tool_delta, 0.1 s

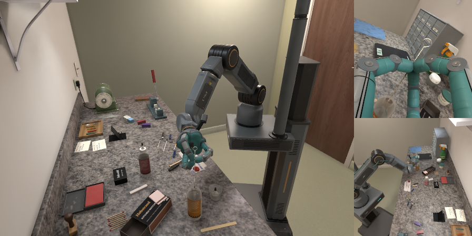R 33 349 465, 2 -2 -100, -100 2 -2, 0, tips 0 -8 133, 7 4 133, -7 5 133. Camera 559, -2 42 91, 100 4 0

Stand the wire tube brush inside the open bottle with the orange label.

R500500500500500500502t500496499i503501498m497501498
